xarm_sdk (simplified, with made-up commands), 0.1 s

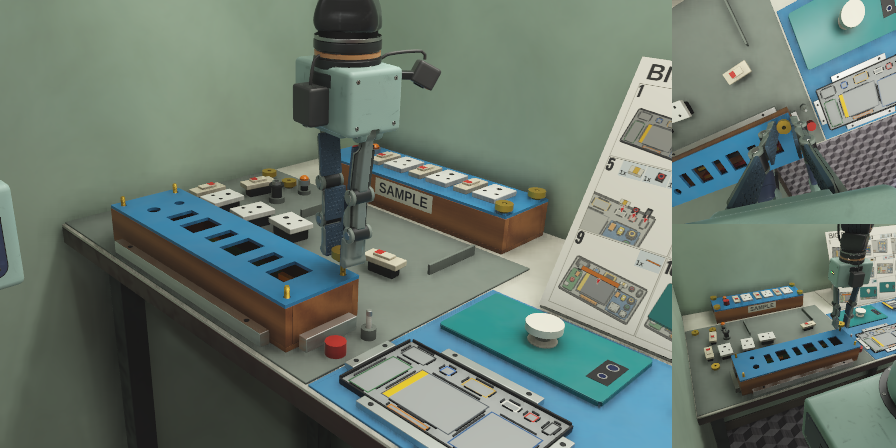R 411 -123 896, 0 0 -100, -16 -99 0, 23. Base. Camera -69 -619 1200, 64 67 -38, 73 -68 2
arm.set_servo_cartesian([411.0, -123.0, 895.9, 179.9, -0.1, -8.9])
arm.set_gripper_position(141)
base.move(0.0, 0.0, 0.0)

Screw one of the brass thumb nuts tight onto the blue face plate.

arm.set_servo_cartesian([411.9, -124.2, 891.9, 179.9, -0.1, -8.9])
arm.set_gripper_position(91)
base.move(0.0, -0.2, 0.0)
